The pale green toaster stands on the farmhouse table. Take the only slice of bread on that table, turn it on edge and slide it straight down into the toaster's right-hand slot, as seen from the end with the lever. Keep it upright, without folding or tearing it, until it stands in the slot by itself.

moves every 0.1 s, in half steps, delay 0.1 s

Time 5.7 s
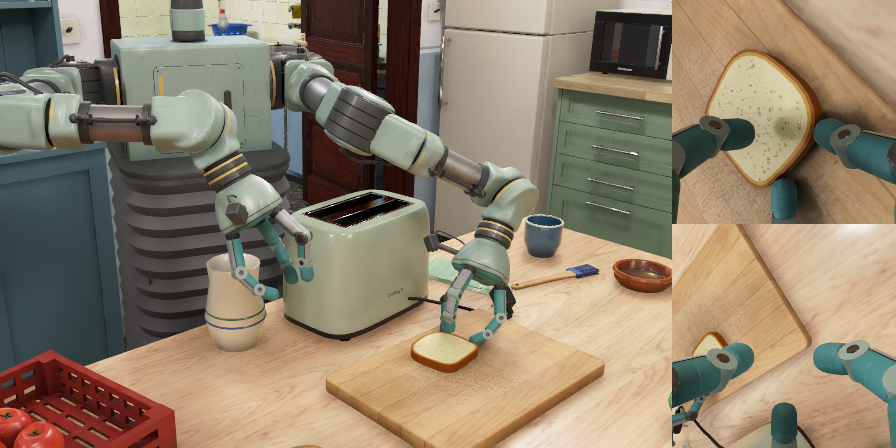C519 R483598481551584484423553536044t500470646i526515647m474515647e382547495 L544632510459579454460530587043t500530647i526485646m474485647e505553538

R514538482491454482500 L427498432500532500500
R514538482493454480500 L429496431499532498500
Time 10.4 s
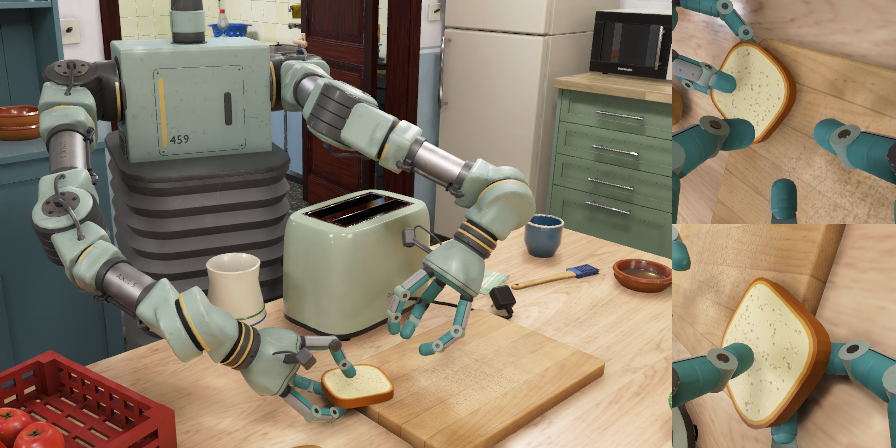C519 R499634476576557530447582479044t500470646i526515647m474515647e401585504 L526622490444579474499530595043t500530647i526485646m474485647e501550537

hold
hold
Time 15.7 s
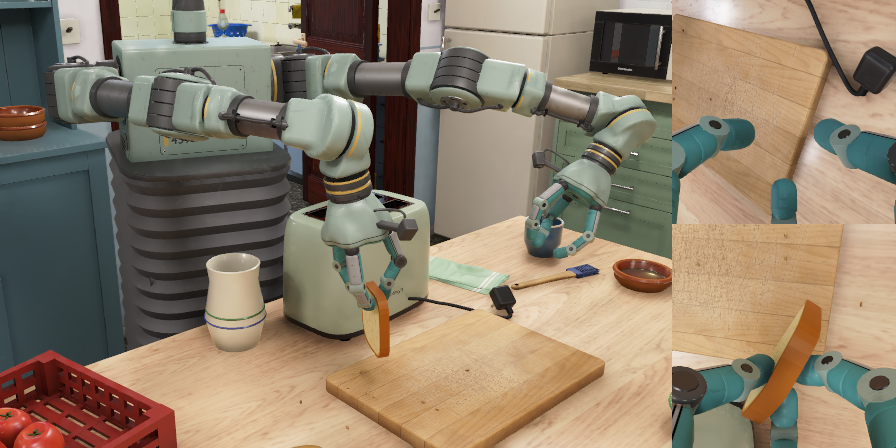C519 R511602480520598506405521475012t500485646i512507645m488507645e442545520 L586604539444578474499531595043t500530647i526485646m474485647e551541569

R491480522500506500500
R490462540498512501500
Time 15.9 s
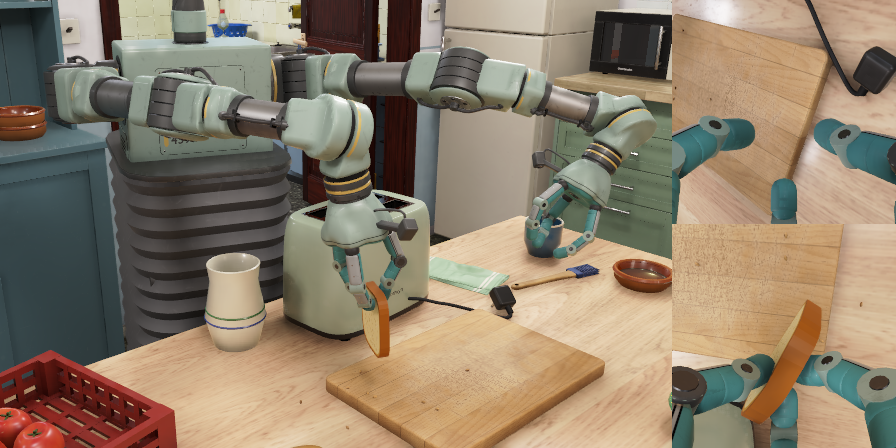C519 R511602480520598506405521475012t500485646i512507645m488507645e441544519 L586604539444578474499531595043t500530647i526485646m474485647e551541569

R486434562498522501500
R484416579498528501500
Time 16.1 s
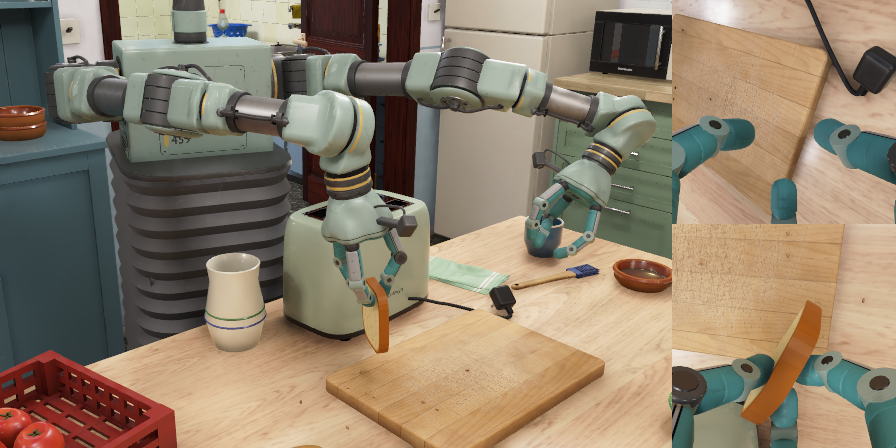C519 R510598484519598504404520480012t500485646i512507645m488507645e435539515 L586604539444578474499530595043t500530647i526485646m474485647e551541569

R483402592500534500500
R485400598500536503500
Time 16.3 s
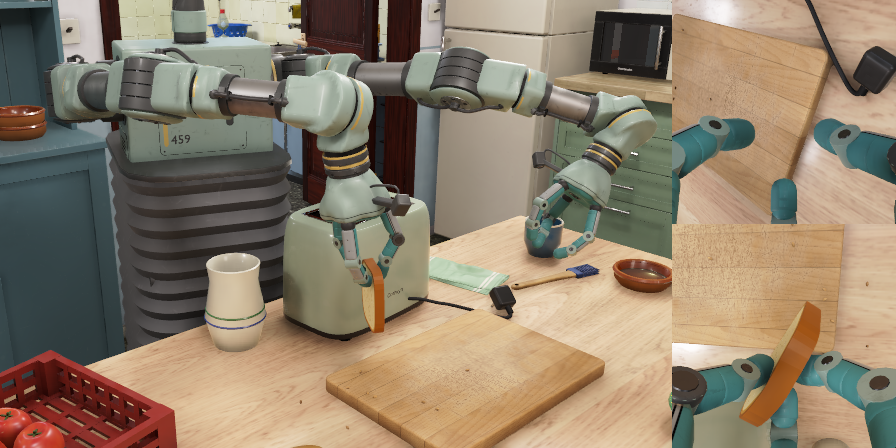C519 R509590491520598502403520489012t500485646i512507645m488507645e430532513 L586604539444578474499530595043t500530647i526485646m474485647e551541569

R487398600501536502500
R488402598501536504500
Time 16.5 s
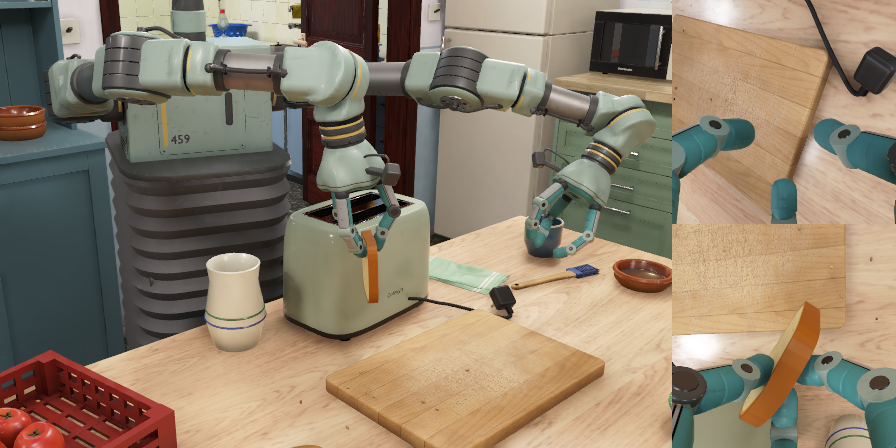C519 R509584497519598500402519496012t500485646i512507645m488507645e427524513 L586604539444578474499531595043t500530647i526485646m474485647e552541569

R486410602501538504500
R485424611502540506500
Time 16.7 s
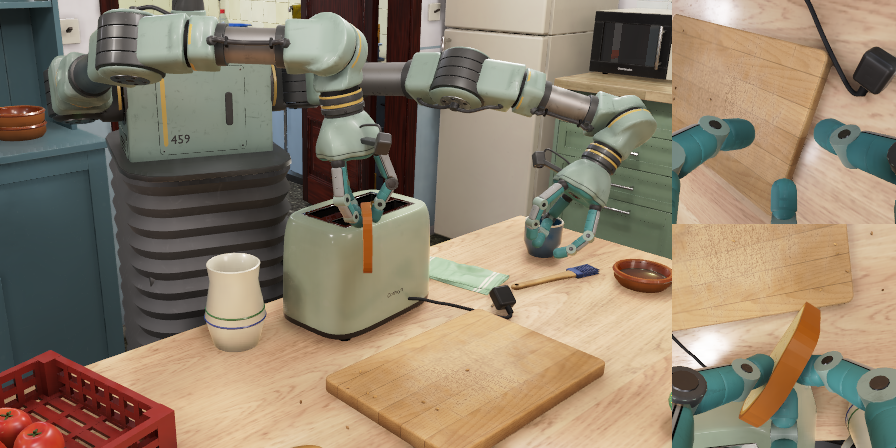C519 R508574506518598498402518509012t500485646i512507645m488507645e426518515 L586604539444578474499531595043t500530647i526485646m474485647e552541569

R485446621503542508500
R485466628504544509500
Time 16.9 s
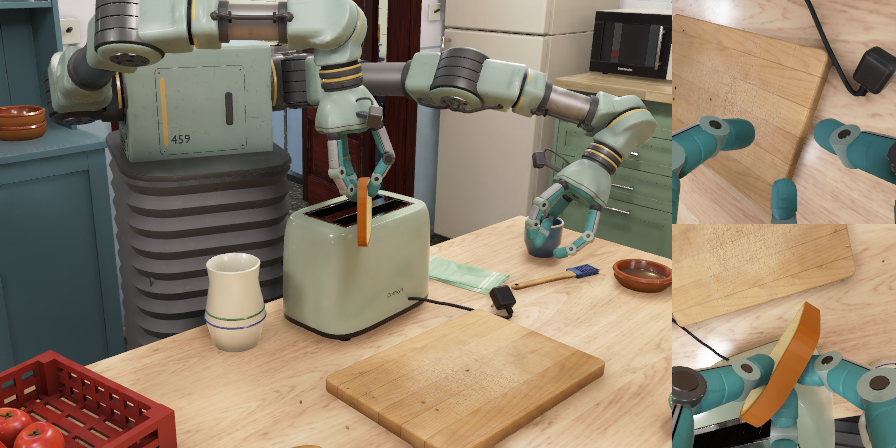C519 R507570513516599497403517517012t500485646i512507645m488507645e426513518 L586604539444578474499531595043t500530647i526485646m474485647e552541569

R486486630506544511500
R486498630506544511500
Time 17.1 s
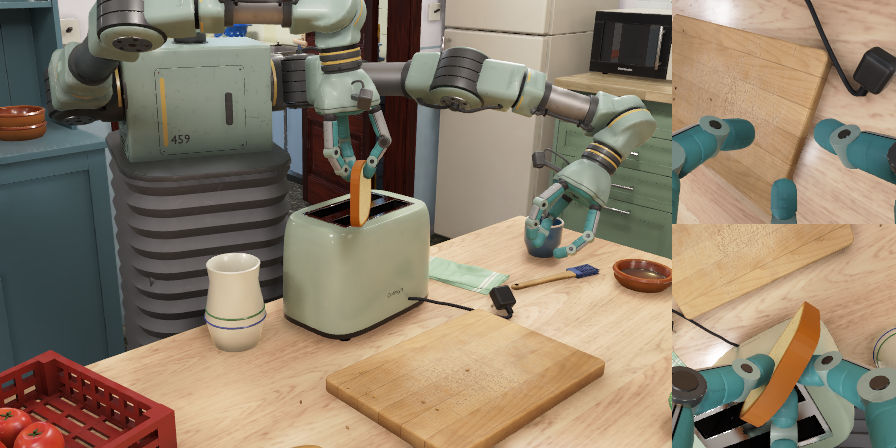C519 R506568524513599496405514529012t500485646i512507645m488507645e428509521 L586604539444578474499531595043t500530647i526485646m474485647e552541569

R486506630507544510500
R485510628507544510500
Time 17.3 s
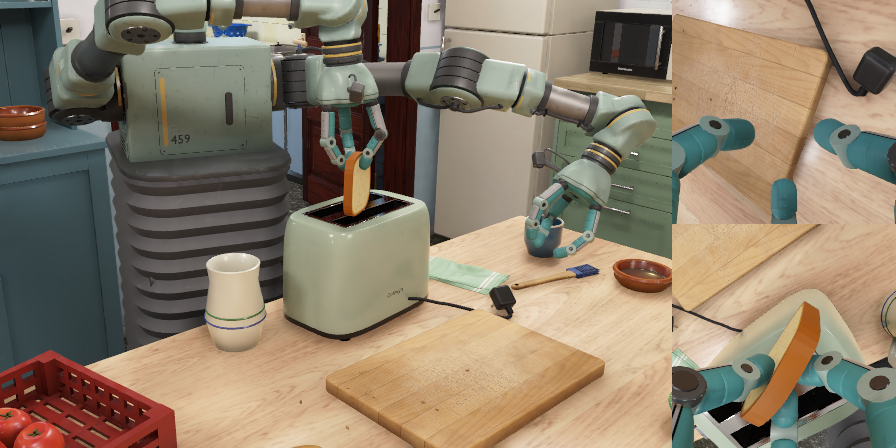C519 R505568534510599496409511541012t500485646i512507645m488507645e430508524 L586604539444578474499531595043t500530647i526485646m474485647e552541569

R484510629508542511500
R484510626507542512500
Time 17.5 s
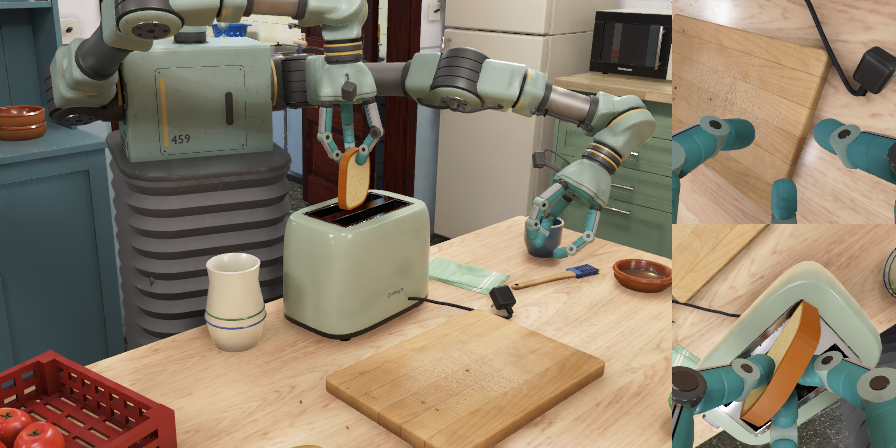C519 R504569544507600497415508552012t500485646i512507645m488507645e433507527 L586604539444578474499530595043t500530647i526485646m474485647e551541569

R487508607506534511500
R489506583503528508500
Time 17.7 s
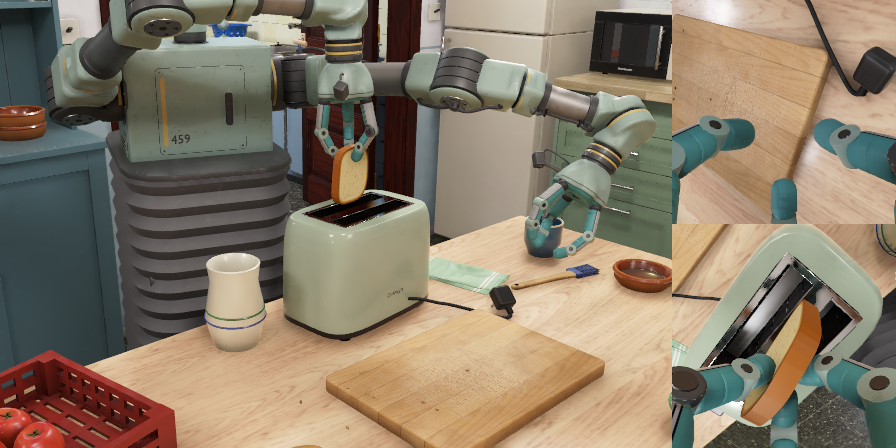C519 R503570557502600498423503563012t500485646i512507645m488507645e437507530 L586604539444578474499531595043t500530647i526485646m474485647e551541569

R492502550
hold
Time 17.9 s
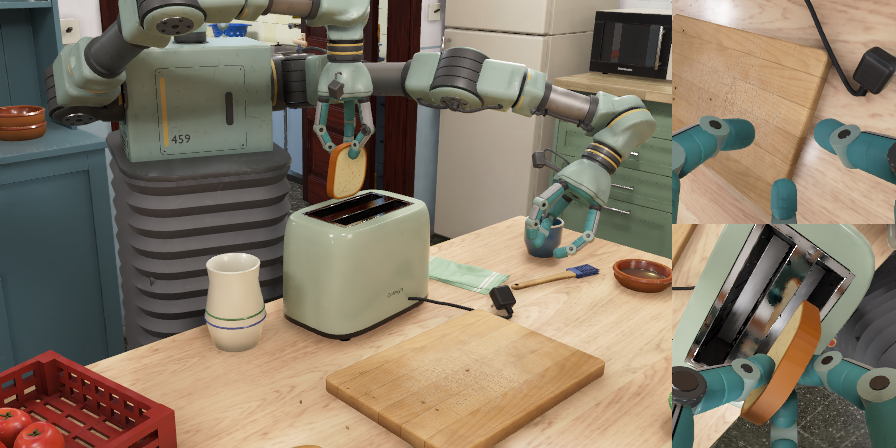C519 R503571562500600499427501568012t500485646i512507645m488507645e439507532 L586604539444578474499531595043t500530647i526485646m474485647e551541569

R496498508503502500500
hold
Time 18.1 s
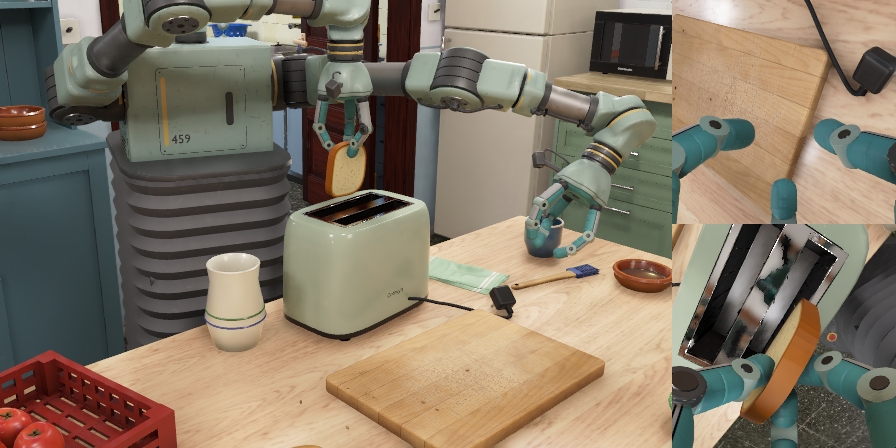C519 R503571563500600499427501569012t500485646i512507645m488507645e439507533 L586604539444578474499531595043t500530647i526485646m474485647e551541569

hold
L495496504
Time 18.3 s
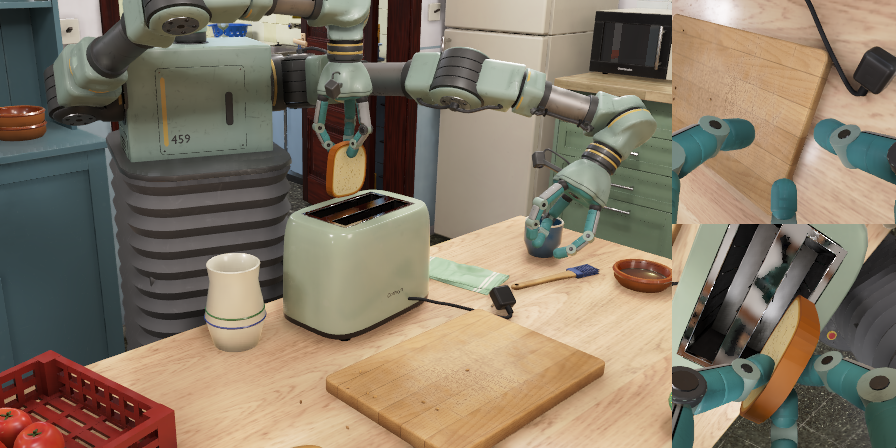C519 R503571563500600500427500569012t500485646i512507645m488507645e439507532 L586604539444579474499530595043t500530647i526485646m474485647e551541569

hold
R496498501
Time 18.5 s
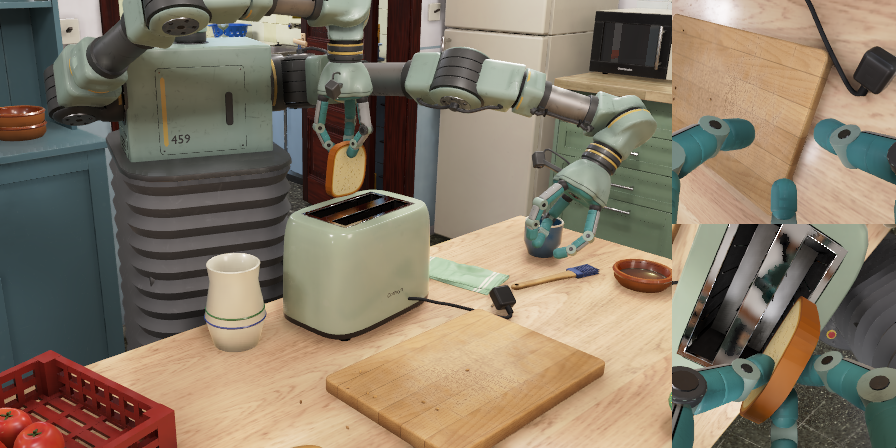C519 R503571563500600500427500569012t500485646i512507645m488507645e439507532 L586604539444578474499530595043t500530647i526485646m474485647e551541569

hold
hold
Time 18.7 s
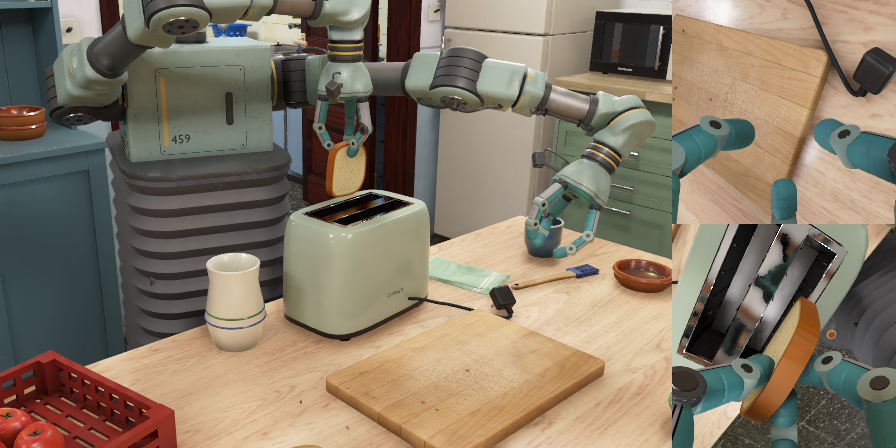C519 R502571563500600500427500569012t500485646i512507645m488507645e439507532 L586604539444578474499531595043t500530647i526485646m474485647e551541569

hold
hold
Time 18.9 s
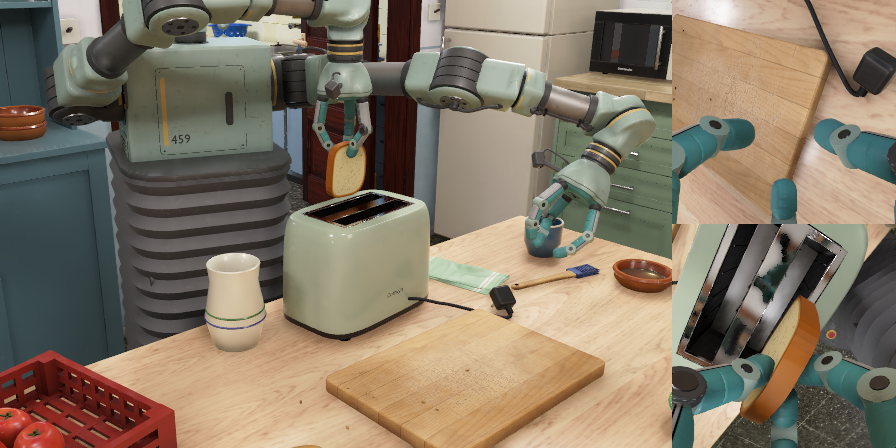C519 R502571563500600500427500569012t500485646i512507645m488507645e439507532 L586604539444578474499531595043t500530647i526485646m474485647e551541569

hold
R500510497
R505526494e514528492
R505542494
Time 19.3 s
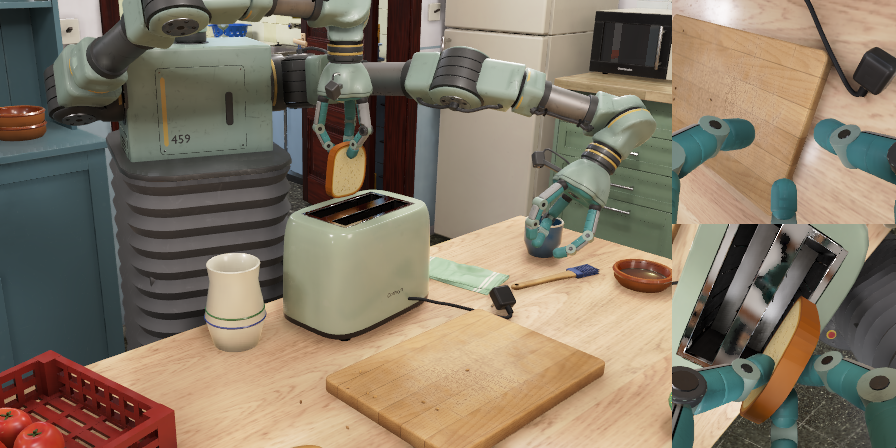C519 R503572562500600500427500569012t500485646i512507645m488507645e439508532 L586604539444578474499531595043t500530647i526485646m474485647e551541569

R503550498
R498554501
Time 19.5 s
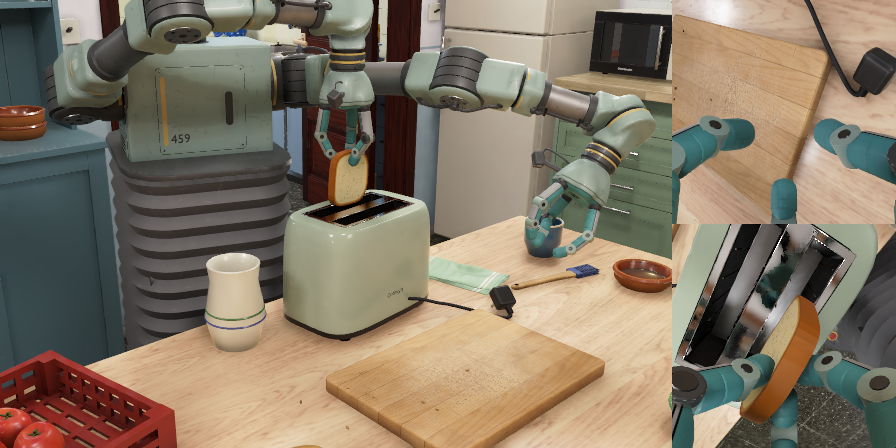C519 R504577562500600500427500569012t500485646i512507645m488507645e441511531 L586604539444578474499531595043t500530647i526485646m474485647e551541569

R497556502
R495556504
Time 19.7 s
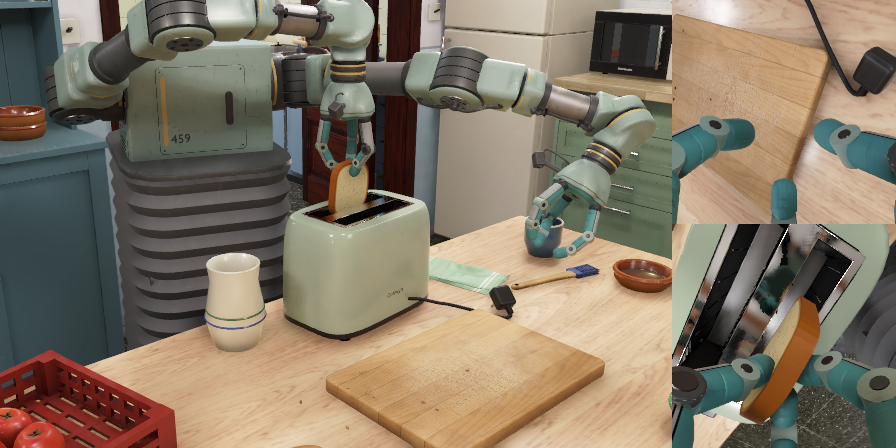C519 R504581562500600500427500569012t500485646i512507645m488507645e441514530 L586604539444578474499530595043t500530647i526485646m474485647e551541569

R496554501
R496546501
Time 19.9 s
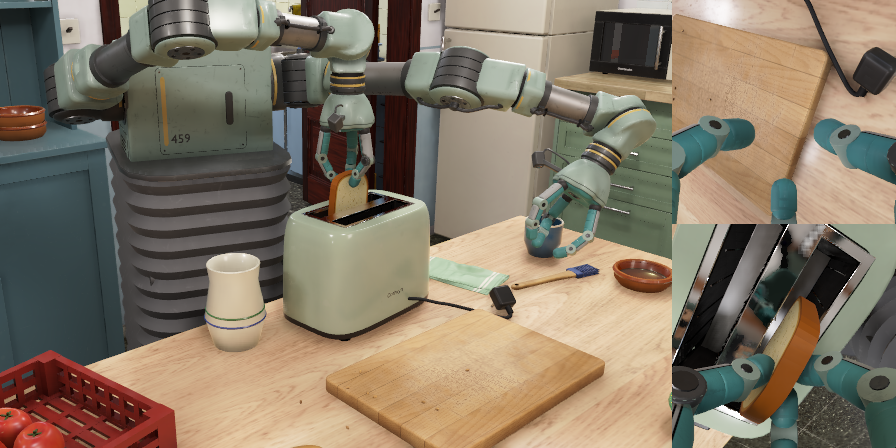C519 R503586562500600500427500569012t500485646i512507645m488507645e442517529 L586604539444578474499531595043t500530647i526485646m474485647e551541569

R497536500
R497528502
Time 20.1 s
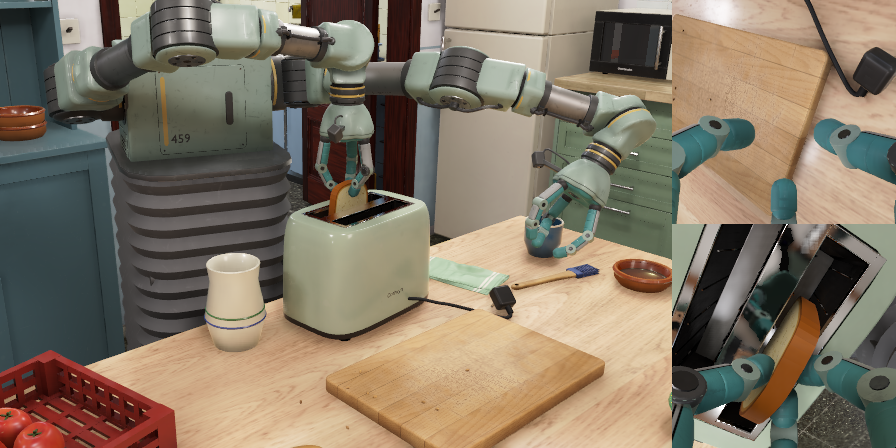C519 R503590562500600500427500569012t500485646i512507645m488507645e443519528 L586604539444578474499530595043t500530647i526485646m474485647e551541569

R497522502
R497516502
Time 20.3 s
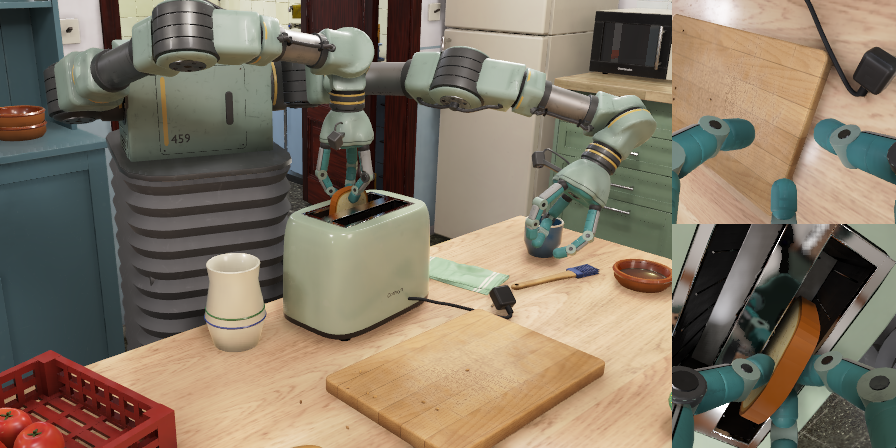C519 R503592562500600500427500569012t500485646i512507645m488507645e443520528 L586604539444578474499531595043t500530647i526485646m474485647e551541569

hold
hold
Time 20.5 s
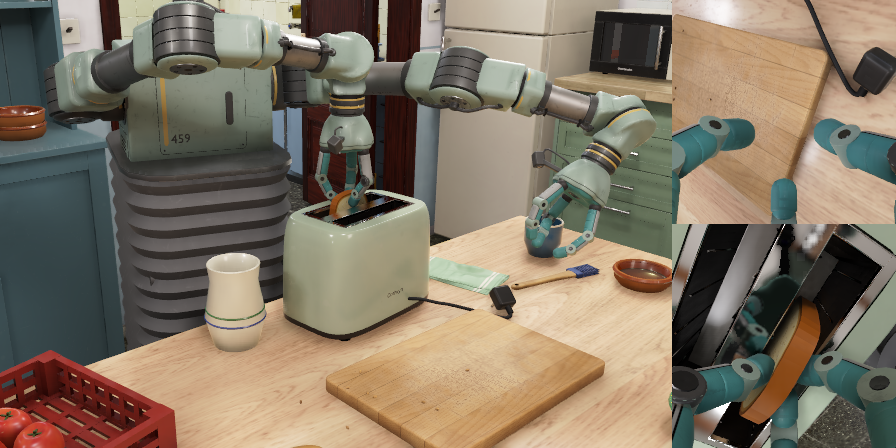C519 R503593562500600500427500569012t500485646i512507645m488507645e443521527 L586604539444578474499531595043t500530647i526485646m474485647e551541569

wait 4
R496498498
hold
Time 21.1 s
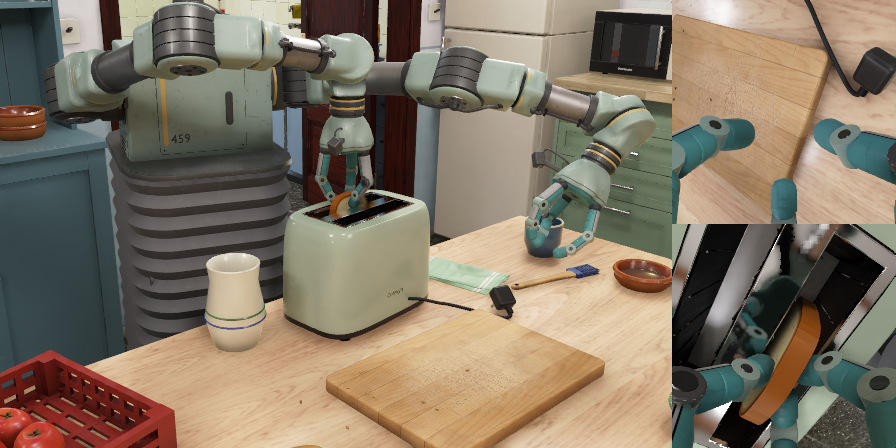C519 R503593562500600500427500569012t500485646i512507645m488507645e443521527 L586604539444578474499531595043t500530647i526485646m474485647e551541569

hold
hold
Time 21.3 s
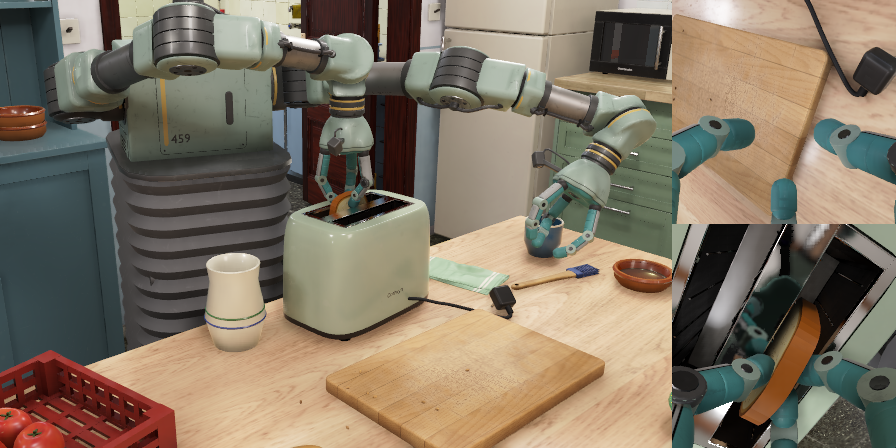C519 R503593562500600500427500569012t500485646i512507645m488507645e443521527 L586604539444578474499531595043t500530647i526485646m474485647e551541569

hold
Rt500499500i501500500m499500500
Rt500493500i506504501m494503501
Rt500487501i512507502m488507502
Rt500486501i513507501m487508501
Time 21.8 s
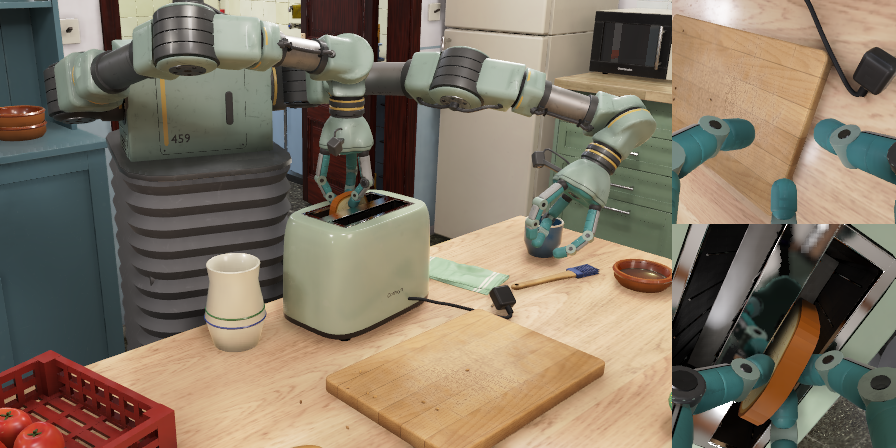C519 R503593562500600500427500569020t500482645i516508645m484508645e443521527 L586604539444578474499531595043t500530647i526485646m474485647e551541569

Rt500485502i512508501m488508501
Rt500488501i510507501m490507501
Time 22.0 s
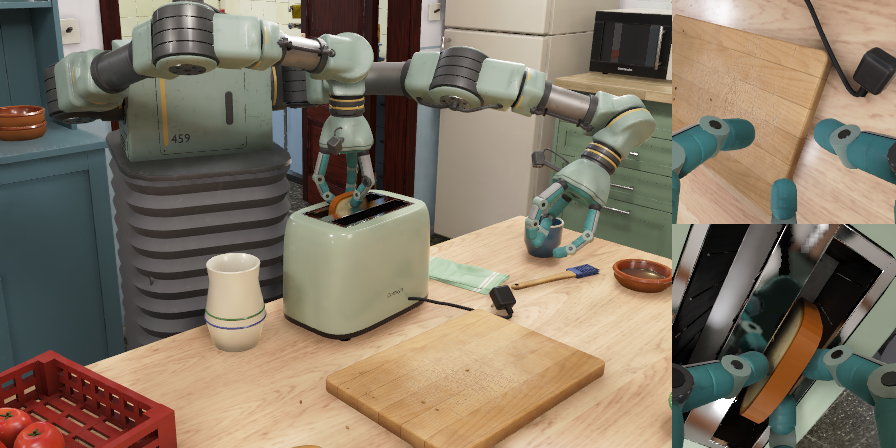C519 R504593561500600500427501569032t500475646i521511646m479511645e443521527 L586604539444578474499531595043t500530647i526485646m474485647e551541569

Ri508507501m492506501
Rt500495501i506505501m494504501
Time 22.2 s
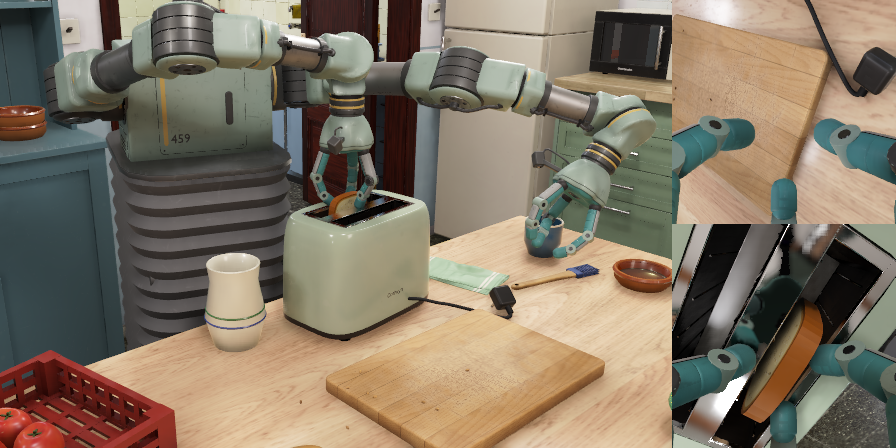C519 R503593562500600500427500569045t500468646i526514646m474515646e443521527 L586604539444578474499531595043t500530647i526485646m474485647e551541569

Rt500501500i499500500m501500500
Rt500503500i497498500m503498500
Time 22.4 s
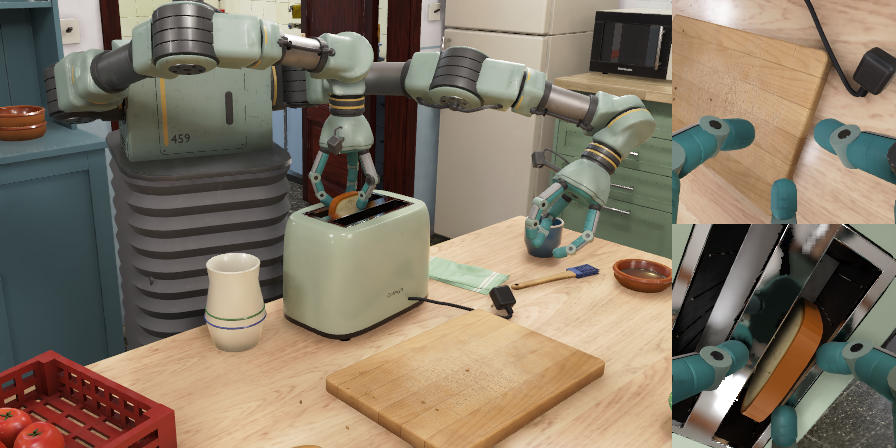C519 R503593562500600500427500569049t500466646i528516646m472516646e443521527 L586604539444578474499531595043t500530647i526485646m474485647e551541569

R497494502t500504500
R496478505m503498500
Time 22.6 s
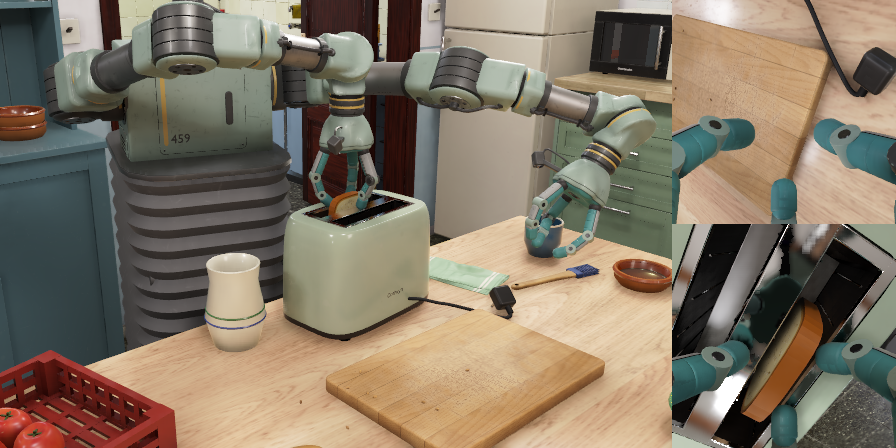C519 R503592562500600500427500569043t500469646i525515646m475515646e443521527 L586604539444578474499531595043t500530647i526485646m474485647e551541569

R498458507
R498440507i501501501m499501501
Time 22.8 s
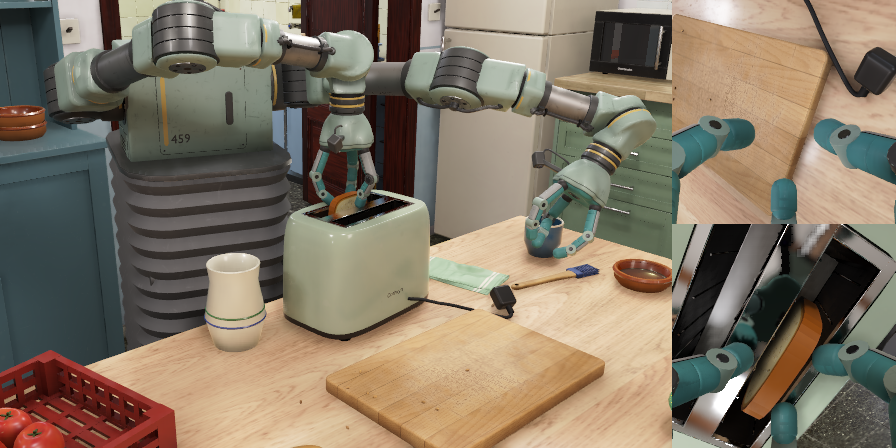C519 R504589562500600500427500569042t500470646i525514646m476514646e443519528 L586604539444578474499530595043t500530647i526485646m474485647e551541569

R496422505m498501501
R497402502
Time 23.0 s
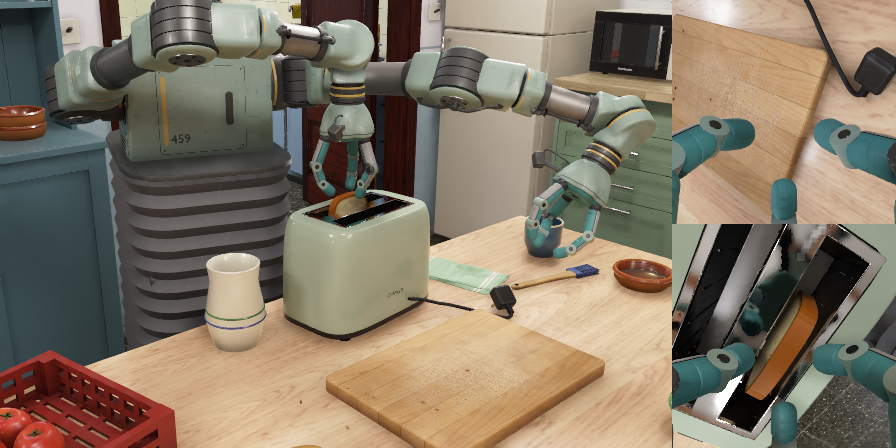C519 R504585562500600500427500569043t500470646i525515646m475515646e442516529 L586604539444578474499531595043t500530647i526485646m474485647e551541569

R497396502
R497404502
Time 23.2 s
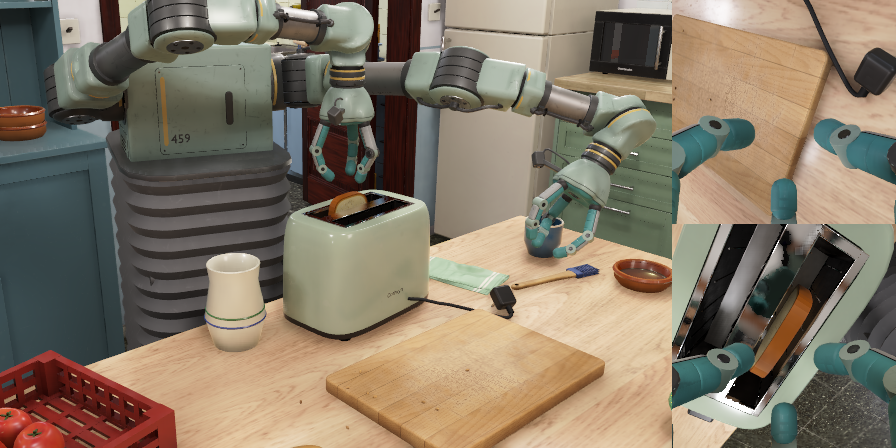C519 R504576562500600500427500569044t500470646i526515647m474515647e441511531 L586604539444578474499531595043t500530647i526485646m474485647e551541569

R497430502500498500500
R497460502
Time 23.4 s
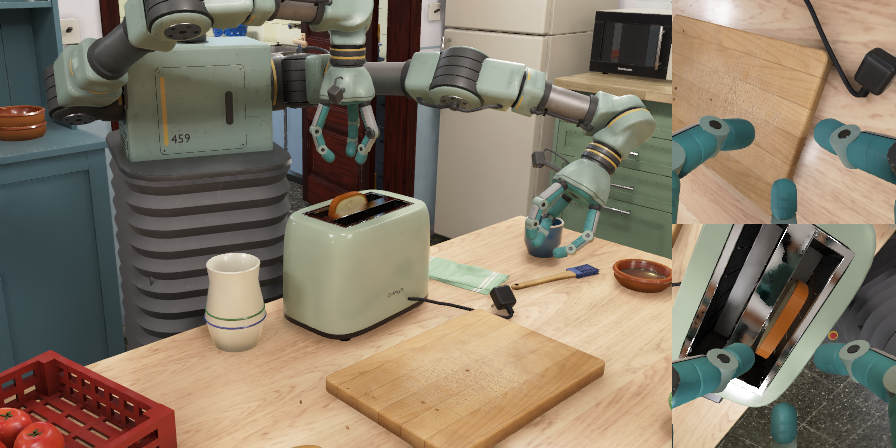C519 R504569562500600500427500568044t500470646i526515647m474515647e439507533 L586604539444578474499531595043t500530647i526485646m474485647e551541569

hold
hold
